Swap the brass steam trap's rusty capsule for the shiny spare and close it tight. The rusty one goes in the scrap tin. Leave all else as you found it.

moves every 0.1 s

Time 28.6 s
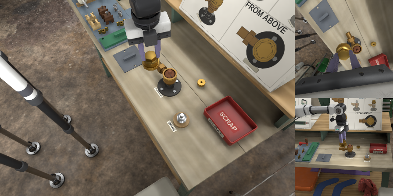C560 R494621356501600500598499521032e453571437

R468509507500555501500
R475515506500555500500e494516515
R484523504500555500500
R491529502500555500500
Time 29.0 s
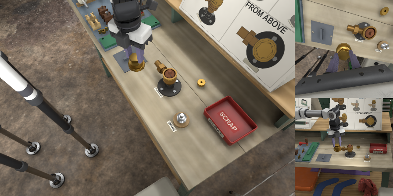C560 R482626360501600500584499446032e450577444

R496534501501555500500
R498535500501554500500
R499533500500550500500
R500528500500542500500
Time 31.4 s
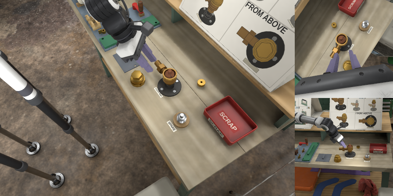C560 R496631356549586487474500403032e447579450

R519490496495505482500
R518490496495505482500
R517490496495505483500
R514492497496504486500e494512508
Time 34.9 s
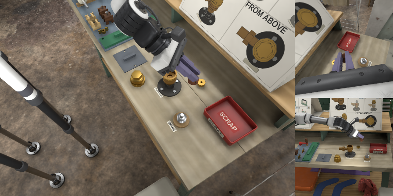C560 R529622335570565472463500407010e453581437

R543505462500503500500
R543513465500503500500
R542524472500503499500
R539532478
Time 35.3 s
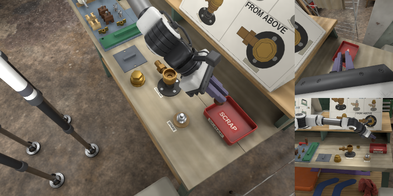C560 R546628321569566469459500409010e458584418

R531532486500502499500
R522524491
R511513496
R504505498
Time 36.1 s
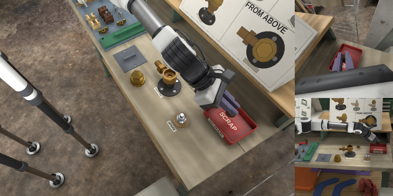C560 R553637317569565468458500409010e459589407

R500510500
R500519500
R500523500
R500519500
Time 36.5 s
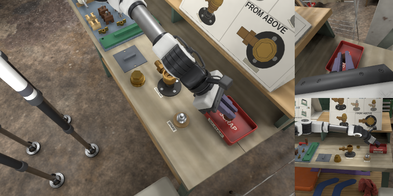C560 R554643317569565468458500409010e459592406

R500514500
R500511499
R500506500
R500503500500500500522
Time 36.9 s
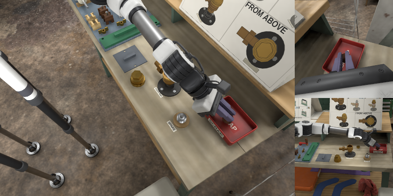C560 R554647317569565468458500409010e458595406

hold
hold
hold
hold
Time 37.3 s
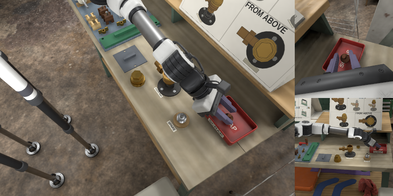C560 R554647317569565468458500409032e458595406

hold
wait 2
R494486502
R486474503
R471474504499498500500e499491525
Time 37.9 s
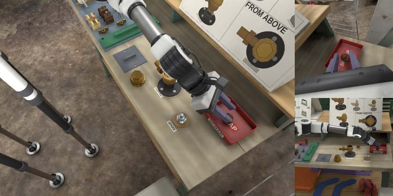C560 R551642318569565468458500409032e459592409

R457485504499496500500e497498528
R449493503499495499500e496503526
R446496503500495499500
R445498502500495499500
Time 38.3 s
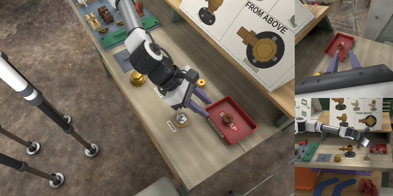C560 R532638320571564472463500407032e457592420

R447499503500494499500
R457499502500495499500
R469500501500497500500
R484501501
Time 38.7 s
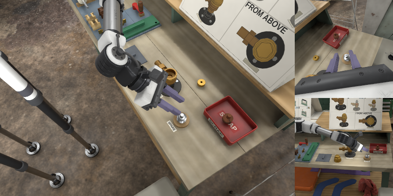C560 R514637321574563476469500405032e456592424

R494501501
hold
hold
hold
R506509498
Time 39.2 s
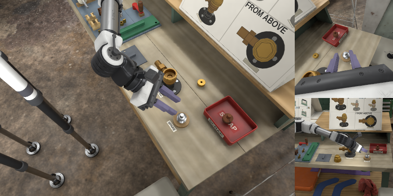C560 R513637322574563476469500405032e456593424

R511518496
R513522495
R511519496
R508515497
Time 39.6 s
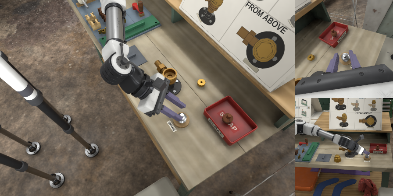C560 R517643320574563476469500405032e457596421

R505512499
R502507499
hold
hold
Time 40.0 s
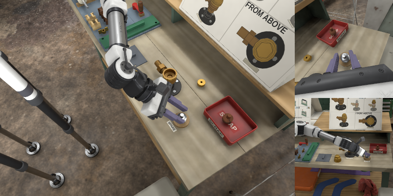C560 R519648319574563476469500405032e456598420

hold
R501500500500499500468
hold
R500500500500500500500
hold
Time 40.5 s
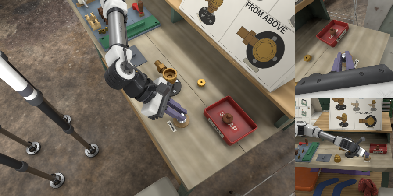C560 R519648319574563477470500405011e456598420

hold
hold
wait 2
R500484501
R499469504e501487506
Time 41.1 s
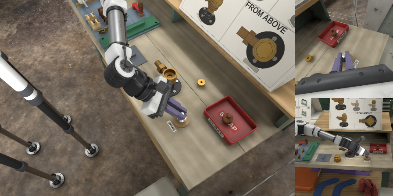C560 R519646319574563476470500405011e457597420

R496461514
R493464527500501500500
R491470540
R488476548500502500500
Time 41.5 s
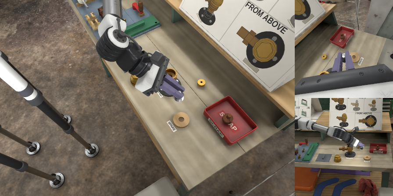C560 R516630332574563476469500405011e455589431

R487480552500502500500
R487483550500502500500e475492549
R490493540
R493503527500501500500
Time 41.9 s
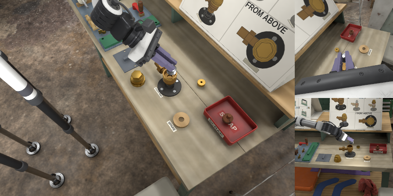C560 R511625350573563474466500406011e446585451

R497506513
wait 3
R500500500
hold
hold
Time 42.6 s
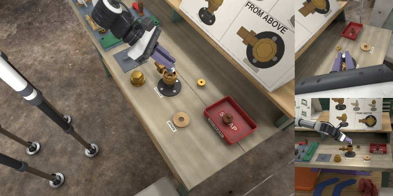C560 R511626352573563474466500406011e444586454

R500508501
R499516501
R499520501
R500518500
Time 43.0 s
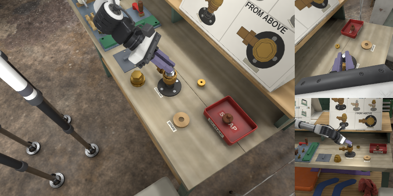C560 R511631352573563473466500406011e444589454

R500515500
R500511500
R500506500
hold
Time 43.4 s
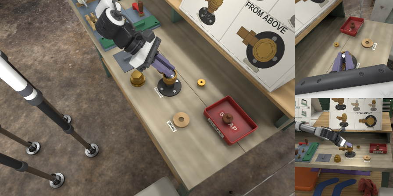C560 R511636352573563473466500406011e444591454

hold
R500501500500500501522
hold
hold
hold
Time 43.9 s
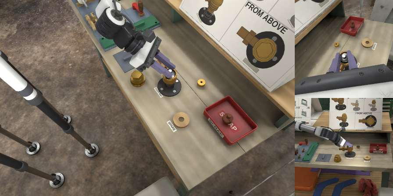C560 R511636352573563474466500406029e444591454

R500501500
hold
hold
hold
R494488502500500501500
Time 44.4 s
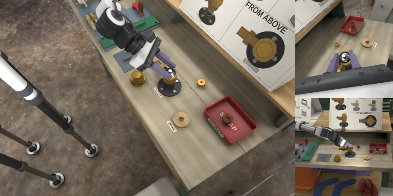C560 R511636352573563474466500406033e444591454

R488478504501499504500
R482481505503497509500
R480494505505496515520
R479503504505495518500e507486491
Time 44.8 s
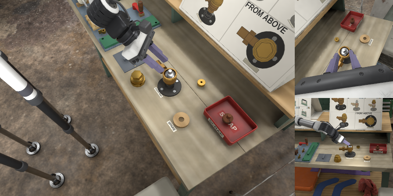C560 R505630354566572478469500405033e444584454

R480506504505495519500e508491489
R480507504505495518500e508494490
R480507505505495518500
R479508505504495519500
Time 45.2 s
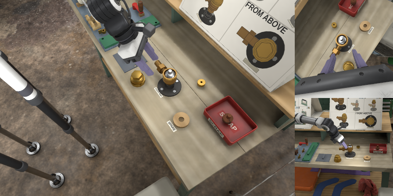C560 R496633356547588488476500403053e447580450

R480507505504495519500
R480506504504495519500
R479506504503495519500
R479507504503495519500
